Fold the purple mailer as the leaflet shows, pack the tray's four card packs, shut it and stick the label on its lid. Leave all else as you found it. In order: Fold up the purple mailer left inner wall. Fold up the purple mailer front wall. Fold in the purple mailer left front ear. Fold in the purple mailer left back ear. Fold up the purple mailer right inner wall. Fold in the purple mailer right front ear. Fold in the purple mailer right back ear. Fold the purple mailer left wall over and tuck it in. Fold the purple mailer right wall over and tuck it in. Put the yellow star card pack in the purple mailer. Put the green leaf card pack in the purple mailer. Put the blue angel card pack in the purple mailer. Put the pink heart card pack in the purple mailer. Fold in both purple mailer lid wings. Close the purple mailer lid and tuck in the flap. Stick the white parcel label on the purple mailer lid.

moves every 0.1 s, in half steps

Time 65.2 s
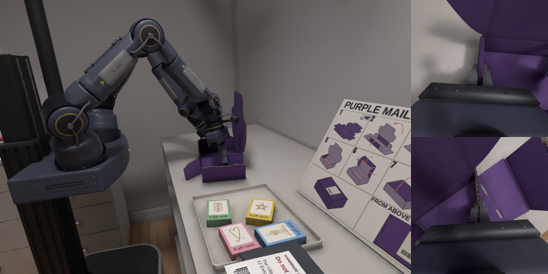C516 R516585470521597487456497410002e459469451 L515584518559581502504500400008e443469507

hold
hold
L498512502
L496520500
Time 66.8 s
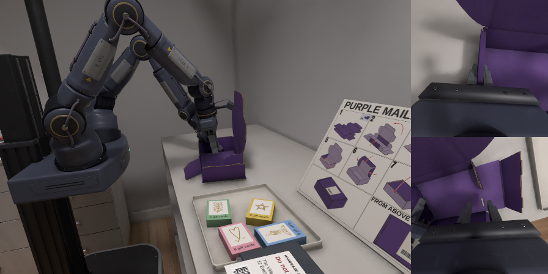C516 R504570462514599507490508401029e452458425 L514588518558581502503500400010e445472506

R384496490516484518500
R388506492516484518500
R408536498514484518500
R432564508514484518500
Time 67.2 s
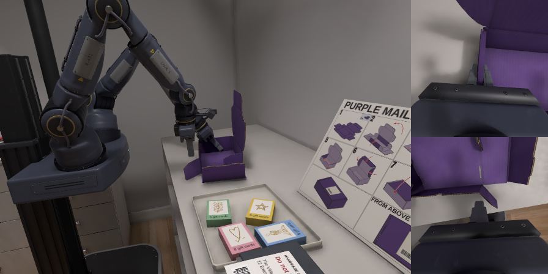C516 R482574461500598519501519402000e447455415 L514588518558581502503500400009e445472505

R462566508512488514500
R484548504508494508500
R494524502504498504500
R498508502
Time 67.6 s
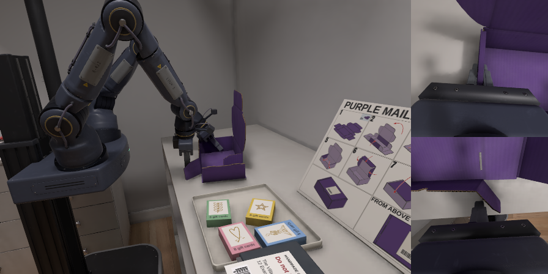C516 R479583462494597524504524403000e455462413 L514588518558581502503500400009e444471506

hold
hold
R496502488
R496506474e500508476
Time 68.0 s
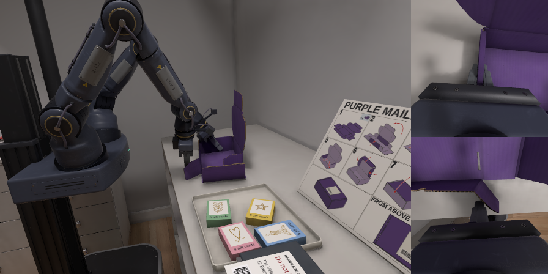C516 R479584460494597524504524403000e455462412 L514588518558581502503500400009e445472506

R504506464
R514504460
R530500460
R542496464
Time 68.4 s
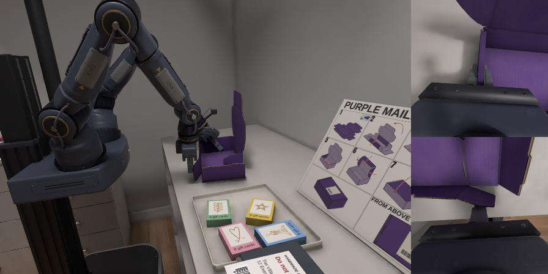C516 R483585453494597524504524403000e455464405 L514588518558581502503500400009e444472506

R544496476
R544498488
R548500502
R554502514
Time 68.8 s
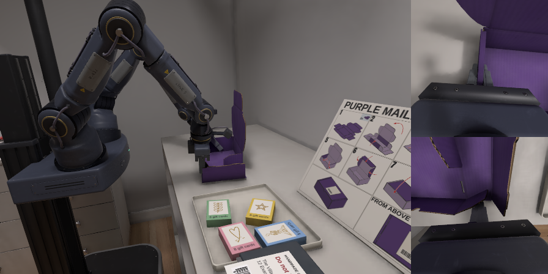C516 R495584450494597524504524403000e457468403 L514588518558581502504500400009e444472506

R552502534
R544500550
R532502560
R516504562
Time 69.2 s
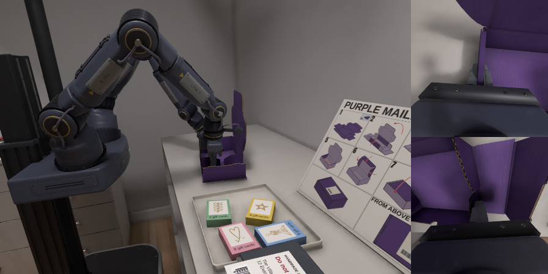C516 R503585461494597524504524403000e463473410 L514588518558582502504500400009e444472506

R498504560
R484506558 L500502500500500496517
R468506550
R464500532
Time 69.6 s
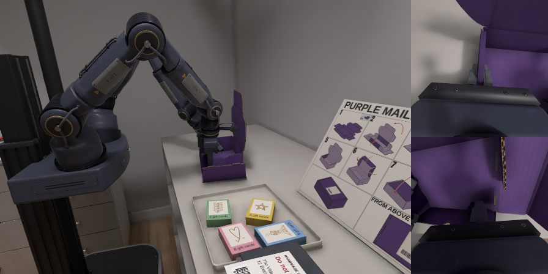C516 R499587472494597524504524403000e465473418 L514588518558581502504500400009e444472505

R500478492 L500504500500500498500
R536452456
R540428442 L498502500
R524420446500500500540 L496498500500500500500
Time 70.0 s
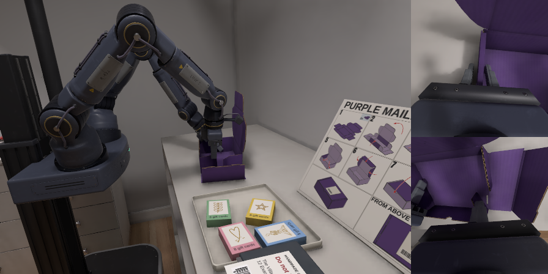C516 R504577465494597524504524403000e461469413 L514588518558581502504500400026e444471505

R528424444502500498540 L490474500500498510500
R536438438504500496540 L486446502500498520500
R534468428504500496540 L486424502498500526500
R526496428504500496540 L486420502498504530494
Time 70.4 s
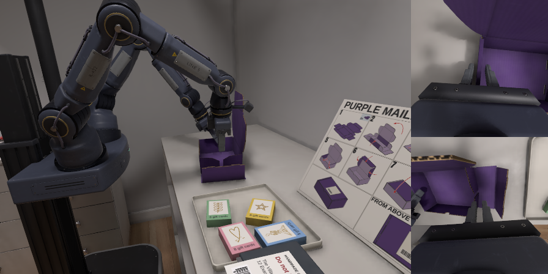C516 R512565449497596527504527404019e455465405 L511576518545589502504500400026e440462521

R514524450504502498540e504520466 L490436496502518532500
R504540482504502498540e514526480 L492460486504536530500
R498548498502500498540 L492474484502544530500
R498542500502500496540 L492476484500546526500
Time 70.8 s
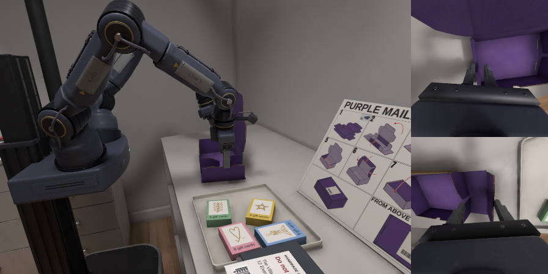C516 R513572444498596529504529404069e457470400 L510568516525597497481501402020e438462541

R498524500500500498535 L496486472498554514500
R498508500 L500496460496562502500
L502504456494564496500
L502504456494564494500
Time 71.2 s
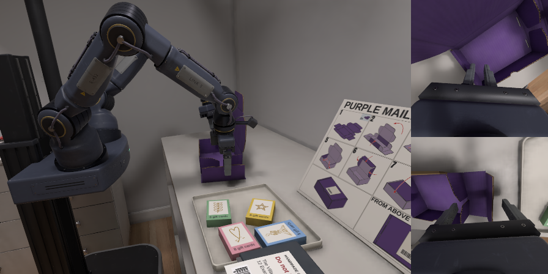C516 R513576444499596529504529404104e458471400 L510567507516597484437498423020e441467547

L502506456494566494500
L502508456494566494500
L500512458492566494500
L496516462492564494500
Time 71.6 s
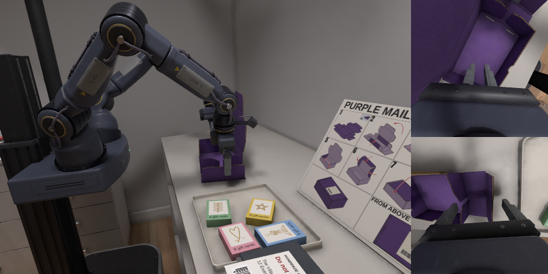C516 R513576444499596529504529404104e458471400 L511569497509596473407498462020e446475551

L496526468494564494500
L496538474494558494500
L498566482496536496500
L498586492
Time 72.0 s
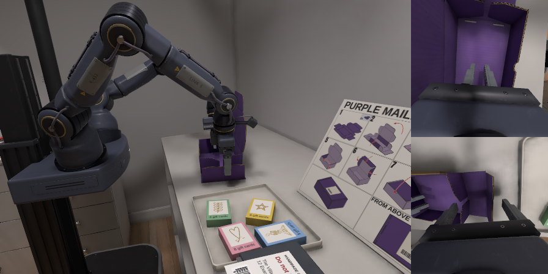C516 R513576444499596529504529404104e458471400 L510581492502595468400500496020e453487553

L498570496500502500500
L498544500
L498524502
R496502506 L498516502
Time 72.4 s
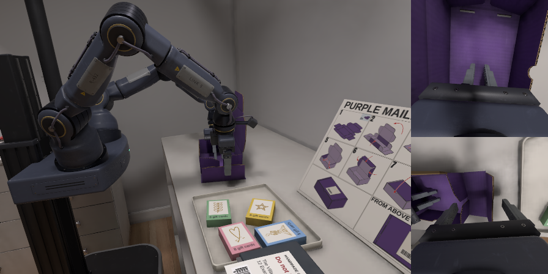C516 R513576444499596529504529404104e458471400 L510591492501595468400500496020e456494552

R496522528 L498514500
R496546550494500500500 L498520500
R498560548482500498500 L498522500
R500560534470500498500
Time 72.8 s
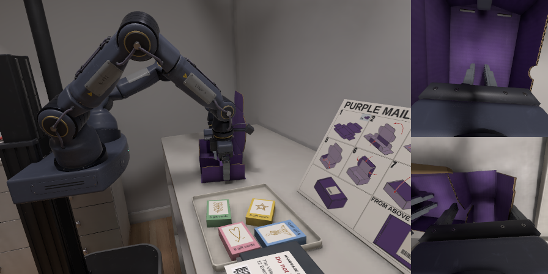C516 R513586453499598520504520402104e464475408 L510591492502595467400500496020e456494552

R500544520470500498500
R500526518476500498500
R498512516486500498500 L498522500
R498506518
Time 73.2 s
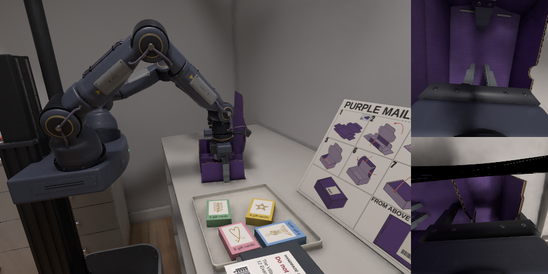C516 R513591456500600504504504400105e468476423 L510591492501595467400500496020e456494551

R498502512
hold
hold
hold
R498496512508502500500
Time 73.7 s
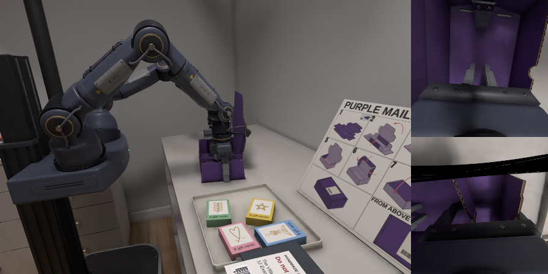C516 R513591456500600503504503400105e468476424 L510591492501595468400500496020e456494551

R500490514512504500500
R500478514520502502500
R498464514526500502500
R498456516528500500500
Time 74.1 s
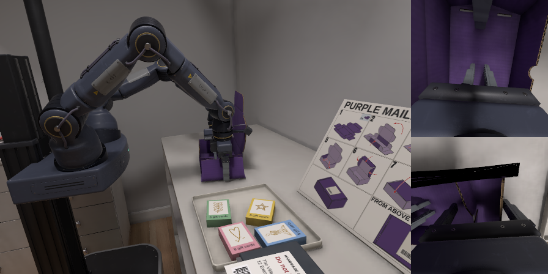C516 R513589457500599512502512401106e466475417 L510591492501595468400500496020e456494551

R498452520526498500500
R496448528528498500500
R496446534530500500504
R496452534534502498500
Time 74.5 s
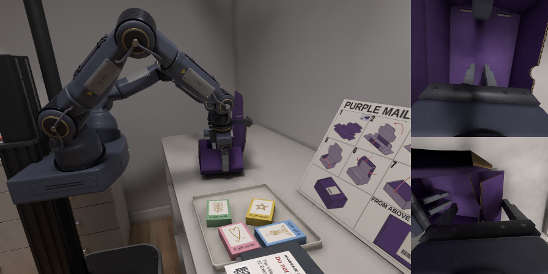C516 R513577460500595531502531405105e462473408 L510591492501595468400500496020e456494551

R496458532538502496500
R496464526544502496500
R498468524548500500500
R498474516550500502500
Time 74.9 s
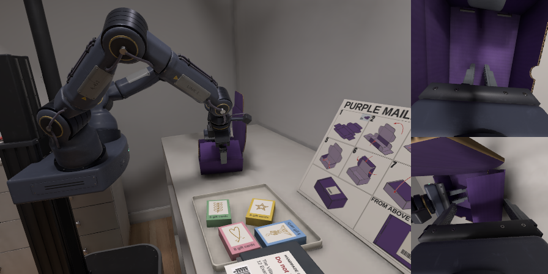C516 R512570466502581558502558419110e460477394 L510591492501595467400500496020e456495552

R498478510548500502490e494572414
R498486500546500500500
R498494492544500500480
R498500486538500502500
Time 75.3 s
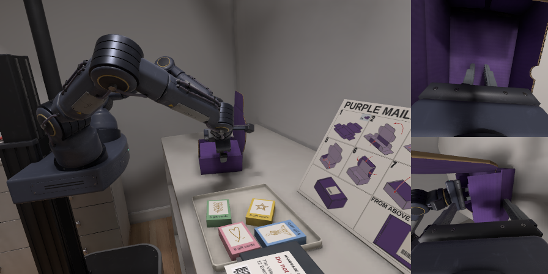C516 R512567466501558582502582442110e458493377 L510591492501595468400500496020e456494552

R498502486530500502460
R498500494518500500472
hold
hold
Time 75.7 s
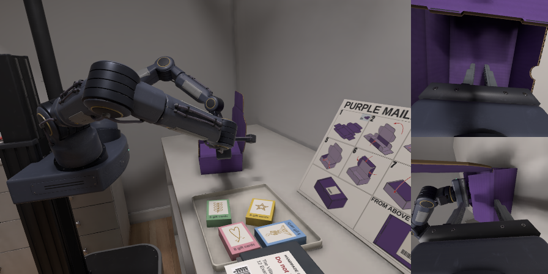C516 R512567464501545589502589455068e456503371 L510591492501595468400500496020e456494551

R498502500
R498512496
R500522492498500500492
R500522496484500500500
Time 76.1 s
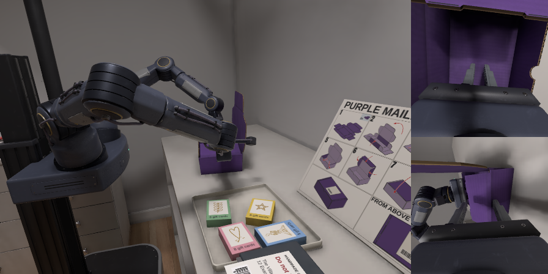C516 R512569463501546589502589454060e456504371 L510591492501595468400500496020e456494551

R500518506468500500497
R498518512454502498500
R498518512448504496494
R500518510448506492500
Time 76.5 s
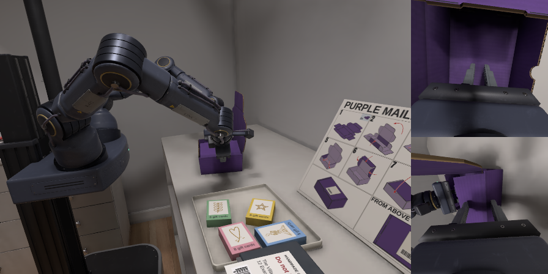C516 R512574464503570571502571430051e460488383 L510591492501595468400500496020e456494551

R502518508448508488492
R502520506446508484500
R502520504444508482490
R504520500450508478500
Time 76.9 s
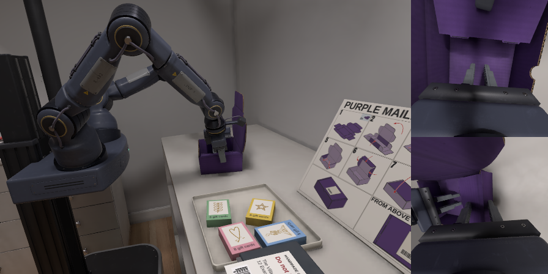C516 R513578464515592537502537407034e460469408 L510591492501595468400500496020e456494551

R504520502458506476487
R504522498464506476500
R504524502470504476500
R508534502476502470500
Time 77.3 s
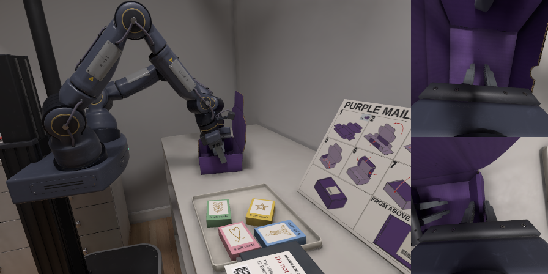C516 R513581463533594509502509400022e455461438 L510591492502595468400500496020e456494551

R510540502482502466490
R508528498492500470500
R508522494498500476490
R508522490500502482500
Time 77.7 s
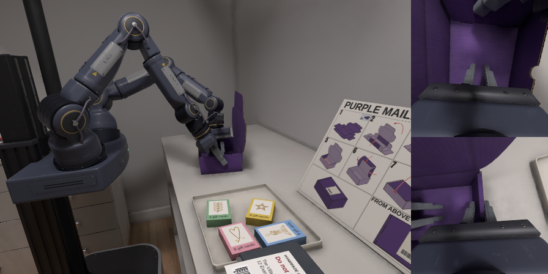C516 R514583463553585503503502400021e447465466 L510591492502594467400501496020e456495551

R510520488496502486500
R510520488
R510520488494502496500
hold
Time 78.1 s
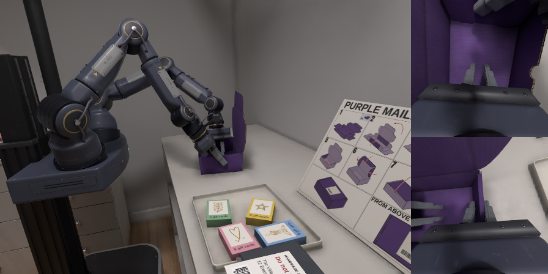C516 R514583463559581504504502400020e444467472 L510591492502594467400501496020e456495551

hold
R508516492494502504515
R504514498494502506512
R504518500
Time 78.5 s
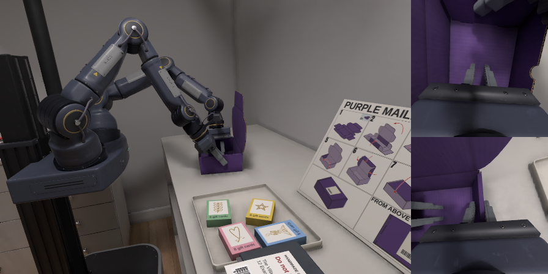C516 R514583463557582503503502400021e444466470 L510591492502594467400500496020e456495551

R504524504
R504526504496502502500
R500514500
hold
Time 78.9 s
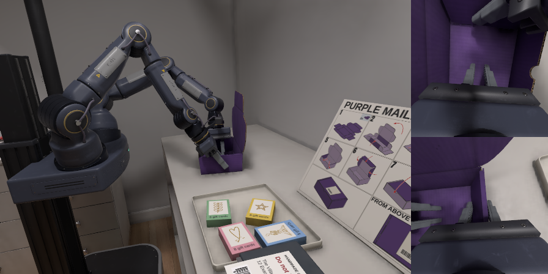C516 R515586464556583502502501400033e445469473 L510591492501594467400500496020e456494551

R500502498498500500491
R500500496
R502498496500500500490
R502496492500500498490
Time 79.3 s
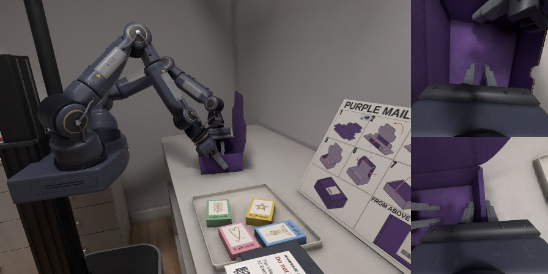C516 R515586464556583502502501400024e446469473 L510591492501594467400500496020e456494551

R504494492498500496490
R504494492496500496490
R504492492496502496490
R504494494496502496492
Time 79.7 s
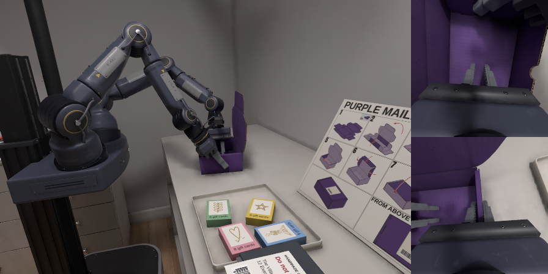C516 R515586462558581503503501400012e446469473 L511591492502594467400500496020e456494551

R502496498498500498494
R502496500498500498495
R502496500498502498495
hold
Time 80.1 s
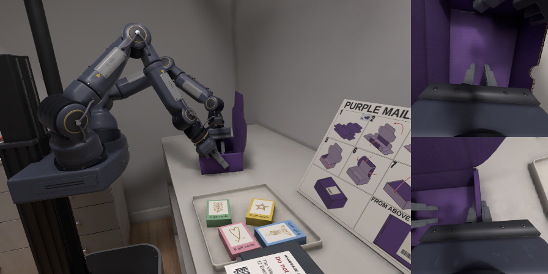C516 R515586462558581502503500400009e445470474 L511591492502594467400500495020e456494551

hold
R502496500500502498509 L496502500
L496486500
R500504500 L496484498
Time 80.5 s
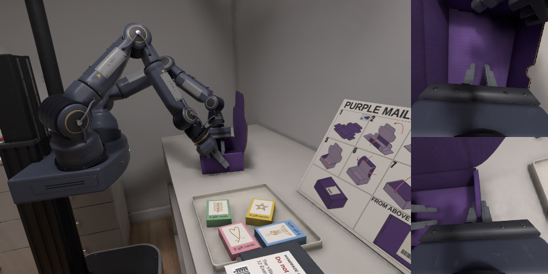C516 R516585462559581501502500400008e445470474 L511589492501595468400500496020e456493551

R496512500500500500500 L496488498
R496516498
R496520498
R498524498
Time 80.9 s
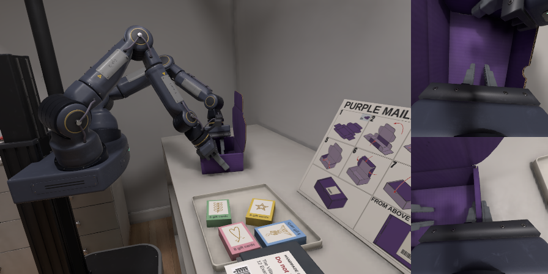C516 R516588462559581502503500400009e446472475 L510588492502595468400500496020e456492552

R498526498e506530522
R498528498e506534524
R500532498
R500530498
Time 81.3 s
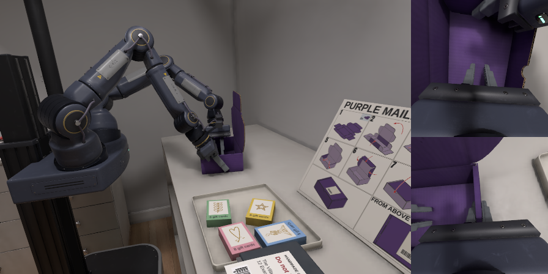C516 R516589462557582501502500400009e447472475 L510588492502595468400500496020e456493552

R500530498500500494516
hold
hold
hold
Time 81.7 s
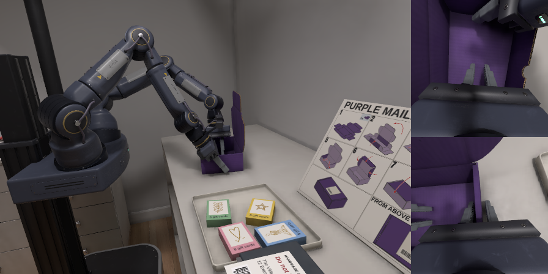C516 R515589462556583501503500400025e447472474 L510589492502595468400500496020e456493551

hold
hold
R502524496
R502510496
R500492498500500492500 L500494500500496500500
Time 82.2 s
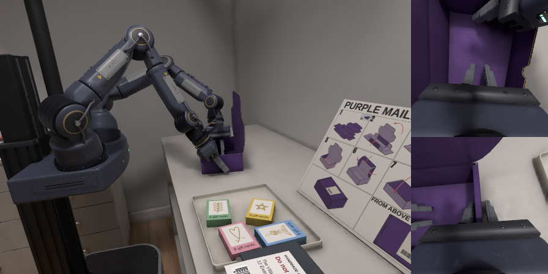C516 R515589462556583501503500400025e447472473 L510589492501595468400500496020e456493552

R496466500500500502500 L496462510502476502500
R488440498500500516500 L492426522502456502500
R484422496500500526500 L486416536504446502500
R486414490498500526540 L480426548504444504500
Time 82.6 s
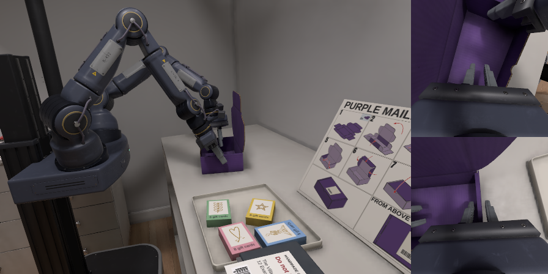C516 R514581462548588501502500400025e446459454 L510578496508595470404499473020e448479553

R486420460500500516540 L476436558502446504500
R484432426500496506540 L474442568502446504500
R488462398500480502540 L472454576504446504500
R496488390500466502540 L470466578504448504500
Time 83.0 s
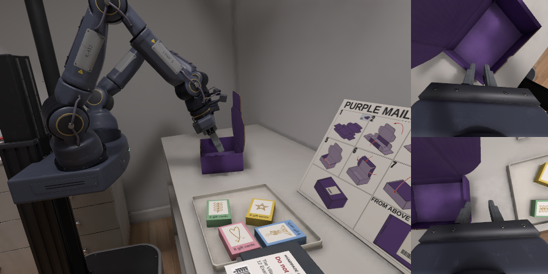C516 R511565448539592503509500400048e441450428 L504564512517596478426498433020e435464555

R506500406500464500500e500510390 L476478566502456504500e460470512
R508502430498468500500e500516416 L482486552502466504500e472482510
R508502444498470502500e502520422 L484490546502472502500
R510502444498470502500 L484488542502474502500
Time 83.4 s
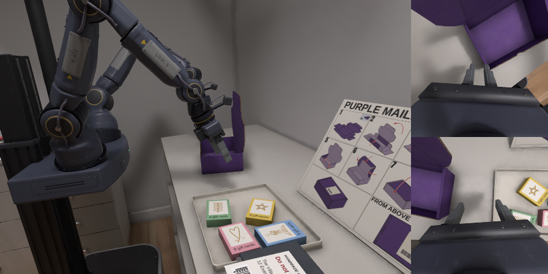C516 R512565431536593512533499406074e441453406 L500560524521597485448498415020e427459557

R514502442500468500500 L482488544502474502500
R518504446500470500500 L484490544502474502500
R522504448498470500500 L484488544502472502500
R524504444498468502500 L482488546502470502500
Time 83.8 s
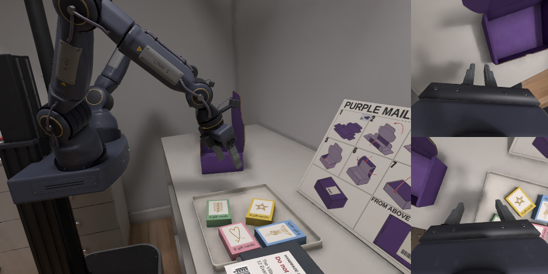C516 R516566419532593519554499416074e441459392 L497557534522597491467498406020e422455557

R536504426498458502500 L476484562502462502500
R548508406498446502500 L472480576504454504500
R550520402498440502500 L476482564504460504500
R548530404500440502500 L484488546502472502500
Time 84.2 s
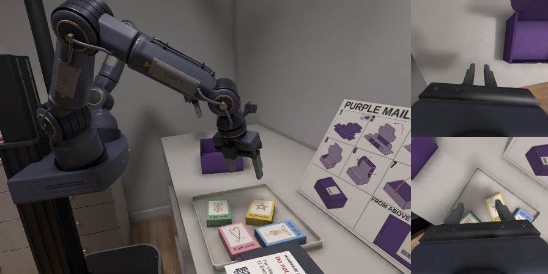C516 R526568400520594528581500442074e446474379 L492554548521598499497500400020e416451557

R536532428500454500500 L492494522500486500500
R522528454498470500500
R508514482498486498500 L496500502
R500502496498496498500
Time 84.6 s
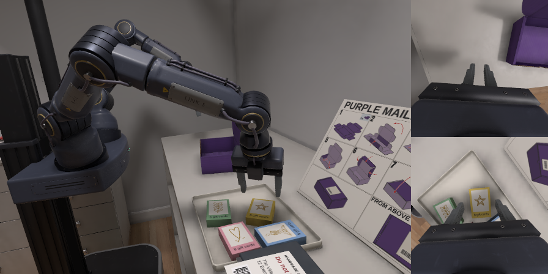C516 R531574389512594532593501463074e452487375 L491553550521598500503500400020e414451557

R498496500
hold
hold
hold
R500498502
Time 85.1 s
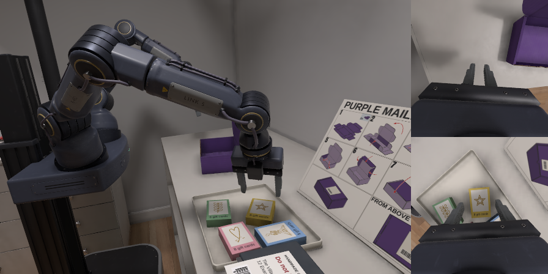C516 R531574389513594532593500464074e452487375 L491553550521598501503500400020e414451557

R500496504
L498500502
hold
hold
hold
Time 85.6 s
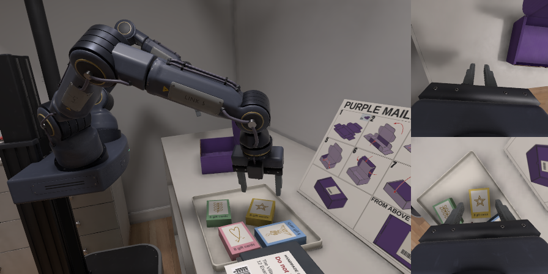C516 R532574389513594532593500464074e453487375 L491553551521598501503500400020e414451557

R498534498
R496566498500498500500
R496566498
R498544500
